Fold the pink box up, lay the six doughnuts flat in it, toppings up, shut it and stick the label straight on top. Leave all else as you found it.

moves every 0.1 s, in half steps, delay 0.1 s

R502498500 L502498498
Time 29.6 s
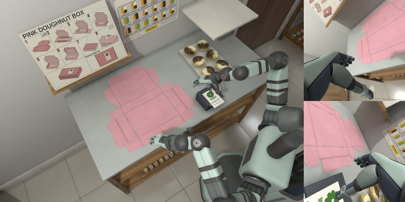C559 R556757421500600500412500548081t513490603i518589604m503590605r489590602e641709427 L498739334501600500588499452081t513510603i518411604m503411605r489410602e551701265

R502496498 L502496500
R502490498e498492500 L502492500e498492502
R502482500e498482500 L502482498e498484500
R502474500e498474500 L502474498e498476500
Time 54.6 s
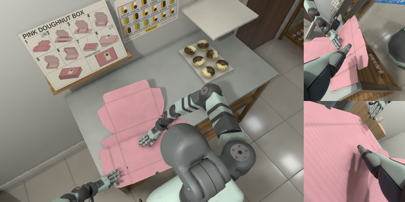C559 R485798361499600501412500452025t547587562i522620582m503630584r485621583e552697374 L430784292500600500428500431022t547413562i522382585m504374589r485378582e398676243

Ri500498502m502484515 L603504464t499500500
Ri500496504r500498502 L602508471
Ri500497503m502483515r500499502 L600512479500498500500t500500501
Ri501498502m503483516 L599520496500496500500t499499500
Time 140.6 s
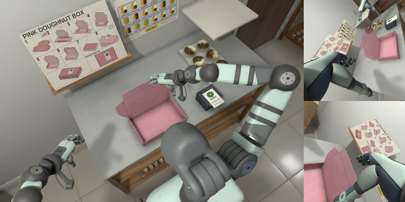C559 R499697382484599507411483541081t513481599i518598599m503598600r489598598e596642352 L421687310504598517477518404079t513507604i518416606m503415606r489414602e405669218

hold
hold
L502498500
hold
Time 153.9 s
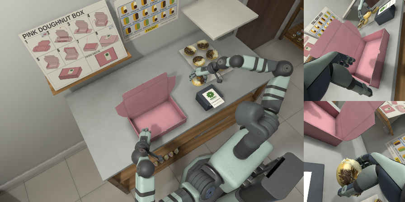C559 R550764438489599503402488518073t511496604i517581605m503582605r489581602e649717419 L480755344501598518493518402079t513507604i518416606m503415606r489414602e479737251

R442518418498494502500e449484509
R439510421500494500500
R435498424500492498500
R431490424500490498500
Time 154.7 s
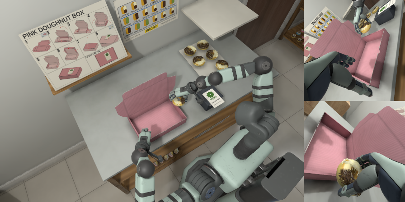C559 R519766407490600501401490506073t511496604i517581605m503582605r489581602e619705416 L480755344501598518493518402079t513507604i518416606m503415606r489414602e479737251

R412524478500484502500
R446514487
hold
hold
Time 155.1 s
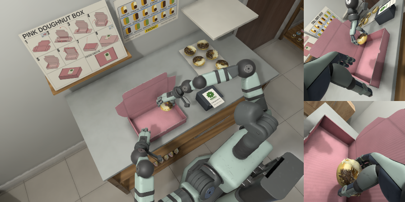C559 R503771403490599500401490498073t511496604i517581605m503582605r489581602e601707415 L480755344502598518493518402079t513507604i518416606m503415606r489414602e479737251

hold
hold
hold
R502500502
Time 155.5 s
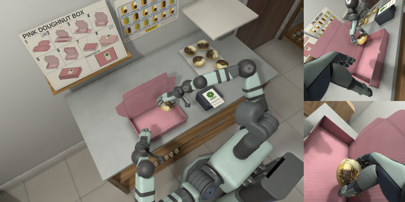C559 R504770403489599500401489498073t511496604i517581605m503582605r489581602e601707415 L480755344502598518493518402079t513507604i518416606m503415606r489414602e479737251

hold
hold
hold
R494530511
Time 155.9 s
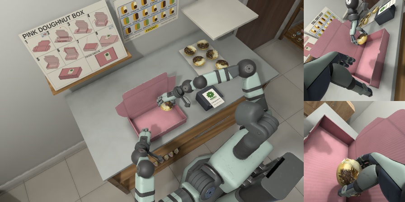C559 R504770403489599500401489498073t511496604i517581605m503582605r489581602e601708415 L480755344502598518493518402079t513507604i518416606m503415606r489414602e479737251

R486562523
R497566523
R511556516
R514548507
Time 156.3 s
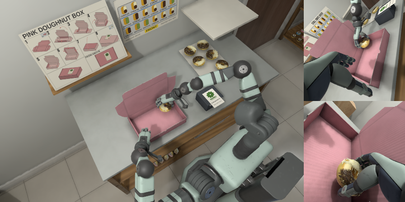C559 R502782407490599500401490498073t511496604i517581605m503582605r489581602e598713418 L480755344502598518493518402079t513507604i518416606m503415606r489414602e479737251

R509542502500498500500
R501528504
R497514507
R496502509
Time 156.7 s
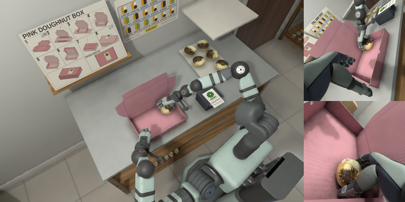C559 R503790408490599500401490497073t511496604i517581605m503582605r489581602e597717420 L480755344502598518493518402079t513507604i518416606m503415606r489414602e479737251

R498498509
hold
hold
R502500500
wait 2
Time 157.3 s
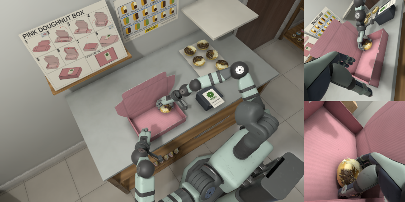C559 R502791410490599500401490497073t511496604i517581605m503582605r489581602e597718420 L480755344502598518493518402079t513507604i518416606m503415606r489414602e479737251

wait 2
Rt502499500i500502500m500502500r500504500
Rt502495499i500506499m500506500r500508500
Rt502491498i500510498m500510500r500512499
Rt501490497i500510497m500510499r500511498
Rt501492497i500505498m500505499r500509497
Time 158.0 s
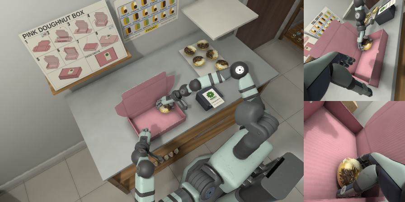C559 R502791410490599500401490497081t513491604i517588604m503588605r489588602e596718420 L480755344502598518493518402079t513507604i518416606m503415606r489414602e479737251

Ri500499500m500500499r500503499
R504492499r500499500
R506462501m500499500
R510428500t500499500r500497501
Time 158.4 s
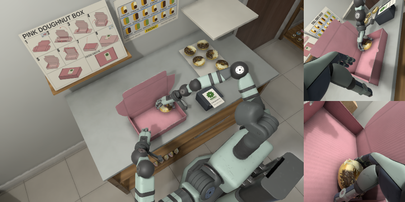C559 R502790410490599500401490497081t514485601i517589604m503592604r490595600e597718420 L480755344502598518493518402079t513507604i518416606m503415606r489414602e479737251

R514414499500502500500t499501500e526466488
R522418499t499503501
R549434500500506500500
R577452496500512500500
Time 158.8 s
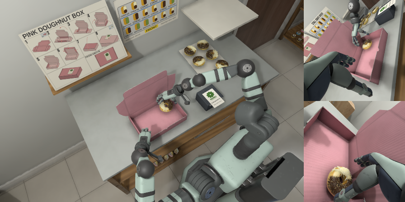C559 R505774410490599500401490498081t513486601i517588605m503592604r490592601e603710418 L480755344502598518493518402079t513507604i518416606m503415606r489414602e479737251

R589466506500514500500
R590478520500514500500
R582494542500512500500
R574504562500510502500
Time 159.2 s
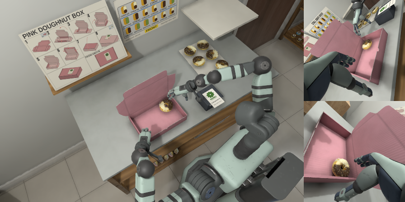C559 R525766412489599501401489509081t513487602i517588605m503592604r490592601e625707418 L480755344502598518493518402079t513507604i518416606m503415606r489414602e479737251

R572508573500508502500
R573506575500508502500e574542513
R574498570501506504500
R577490568501504504500
